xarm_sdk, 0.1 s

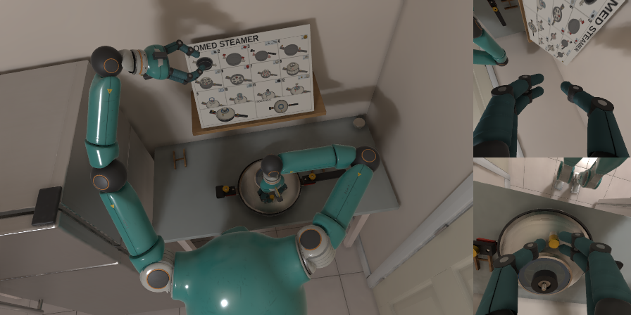R 314 -148 992, -1 2 -100, -25 97 2, 20, tips 0 -19 146, 12 18 146, -12 18 146. L 483 16 1555, 33 -81 -48, 89 10 44, 26, tips 0 22 146, 12 -21 147, -12 -21 147. Base. Camera -227 -96 2178, 53 5 -85, -11 -99 -12
right.set_servo_cartesian([314.5, -147.6, 991.7, 178.8, -0.1, -165.4])
right.set_gripper_position(134)
right.move_thumb(0.0, -18.8, 145.6)
right.move_index(11.5, 18.2, 146.2)
right.move_middle(-11.5, 18.0, 146.4)
left.set_servo_cartesian([483.1, 15.8, 1555.4, 137.4, 49.0, 61.6])
left.set_gripper_position(176)
left.move_thumb(0.0, 22.2, 145.6)
left.move_index(11.5, -20.9, 146.8)
left.move_middle(-11.5, -21.0, 146.6)
base.move(0.0, 0.0, 0.0)

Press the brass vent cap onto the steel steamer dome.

right.set_servo_cartesian([314.6, -147.6, 1004.3, 178.8, -0.1, -165.3])
right.move_thumb(0.0, -18.9, 145.6)
right.move_index(11.5, 18.8, 146.2)
right.move_middle(-11.5, 17.8, 146.4)
left.set_gripper_position(178)
left.move_thumb(0.0, 22.3, 145.6)
left.move_index(11.5, -20.8, 146.8)
left.move_middle(-11.5, -20.6, 146.5)
